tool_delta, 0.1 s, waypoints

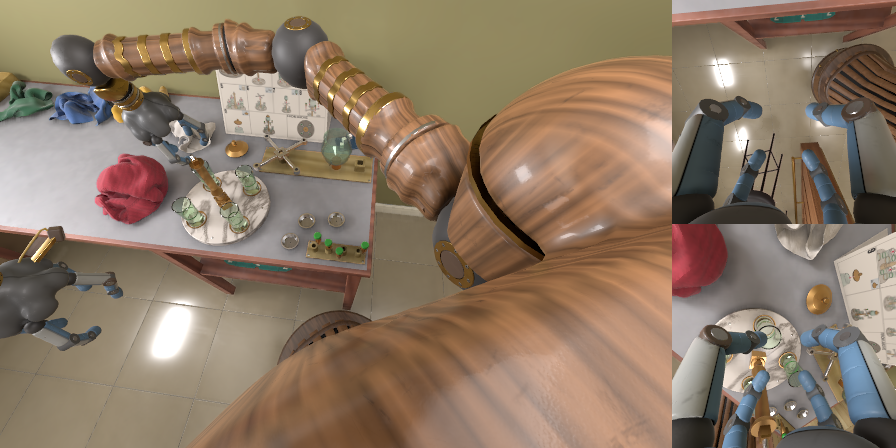R -439 549 556, 13 96 23, 98 -16 13, 72, tips 0 -46 179, 46 0 179, 0 46 178, -46 0 178. L -531 558 91, 0 100 0, 83 0 55, 90, tips 0 55 179, 55 0 179, 0 -55 179, -55 0 179. Base. Camera 1608, 0 88 47, 100 0 0

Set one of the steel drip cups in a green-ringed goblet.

R524548472502496495499t500500500i500500500m500499500r499500500 L500500500500500500499t500500500i500500501m500500501r500500501 B500500500
